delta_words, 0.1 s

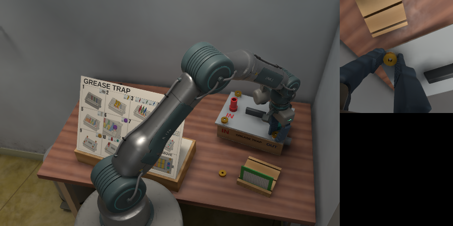R 329 1058 904, 1 100 1, -43 0 90, 27. Base. Camera 1197, -4 72 69, 100 6 0

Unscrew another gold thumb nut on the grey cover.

R left 6 near 5 ccw 29 close 4 B500500500
